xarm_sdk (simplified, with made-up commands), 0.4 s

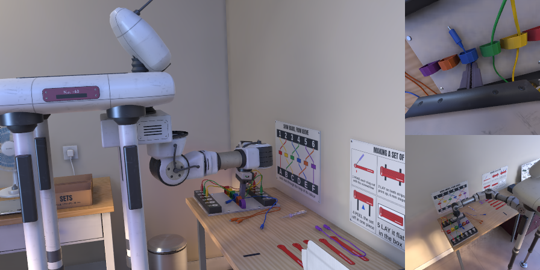R 637 456 32, -11 2 -99, 9 100 1, 2. Base. Camera 47 -1252 608, 23 96 -16, 97 -24 -5
arm.set_servo_cartesian([637.2, 455.9, 32.0, 179.4, -6.5, 175.2])
arm.set_gripper_position(13)
base.move(0.0, 0.0, 0.0)

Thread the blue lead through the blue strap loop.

arm.set_servo_cartesian([631.9, 455.9, 30.5, 179.4, -5.9, 175.1])
arm.set_gripper_position(0)
base.move(0.0, 0.1, 0.0)
